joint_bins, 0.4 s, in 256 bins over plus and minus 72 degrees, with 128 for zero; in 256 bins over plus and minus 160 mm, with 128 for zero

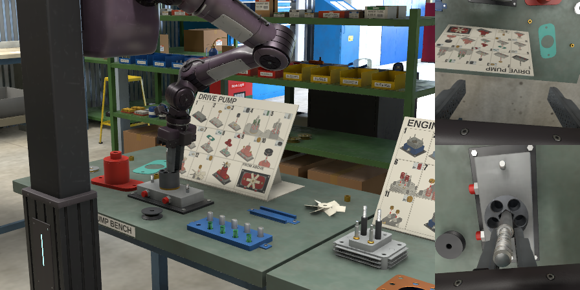R joints 55 28 -105 110 -60 -38 -107, 257 -24 108, 0 14 -99, 100 0 0, 17. L joints 141 14 -125 87 -75 49 154, 505 91 550, 0 0 -100, 0 100 0, 110. Torso joints 921. Base. Camera -911 -1269 574, 72 66 -23, 68 -74 -1

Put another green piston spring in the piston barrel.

130 141 127 142 128 126 128 61 128 128 128 128 128 128 128 255 128 128 128 128
